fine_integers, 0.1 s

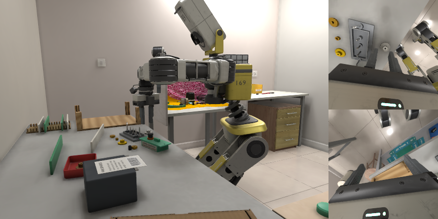R 309 -171 915, 0 0 -100, 0 100 0, 110. L 361 129 803, 0 1 -100, -82 -58 -1, 31. Base. Camera 284 1124 1022, 0 -99 -17, -100 1 -2
30941,-17149,91479,3,31414,-1,11000,36105,12906,80324,-27813,14426,43,3072,0,0,0

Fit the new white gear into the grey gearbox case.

30952,-17133,91509,2,31413,-3,11000,35992,12825,79557,-27836,14452,66,3072,6,5,1
